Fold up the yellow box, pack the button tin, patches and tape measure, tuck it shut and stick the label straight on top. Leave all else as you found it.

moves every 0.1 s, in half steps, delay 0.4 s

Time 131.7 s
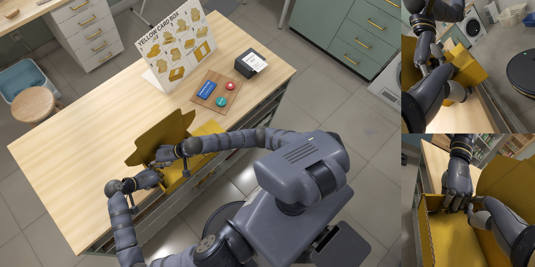C564 R455777346486599500401486501000t532578594i529610621m505540564r490537559l478537554e558757371 L448787327517598511420520444002t517456621i522438625m504440624r488441621l473440609e445747239

R548462490499510491500i499498500 L494510509500502500500
R542456472498516487500 L487510516499504498500
R529458457498524482500e453492483 L481512522499506498500
R515468442496530479500e431480479 L479512523500506500500
R496480436496532479500e417466480 L479512523500504500500
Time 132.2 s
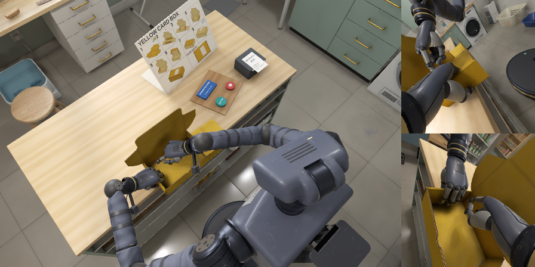C564 R467771349488599501401488507000t532578594i529611622m505540564r490537559l478537554e565758375 L447786327517598511419520445003t517456621i523438625m504440624r488441621l473441609e445747240

R479492439497532481500e415458480 L479512523500504500500
R468502452496526486500e427460481 L480512520500506500500
R461508463495518489500e443464483 L483510521500506500500
R459510470496514491500e450466483 L488510515
R461510473496514493500e457470483
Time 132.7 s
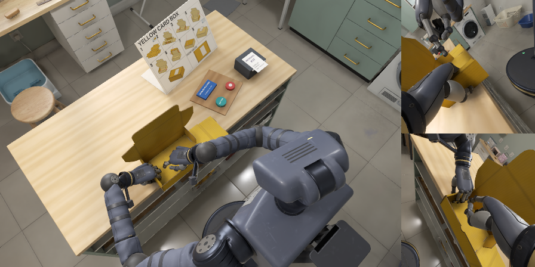C564 R473762335504600498405504532000t532578594i529610621m505540564r490537559l478537554e548752370 L443786333518598510417520449002t517456621i523438625m504440624r488441621l473441609e443747249

R476508482498508497500e475482490
hold
R497502502
hold
R498502501
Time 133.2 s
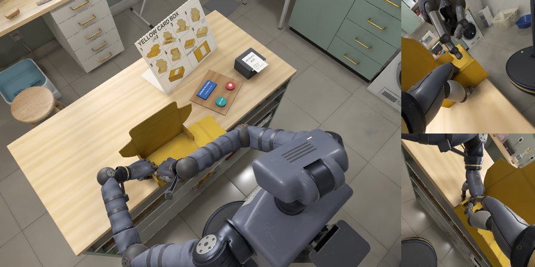C564 R463764325512599494413514547000t532578594i529610621m505540564r490537559l478537554e535743366 L440786336518598509415520451002t517456621i523438625m504440624r488441621l473441609e443746253

R498510501
R499518503e504496509
R499518503499500498500e502490513 L498512501
R497516502498500497500e498488511 L498514501
R497516502497500495500e497490509 L498516501
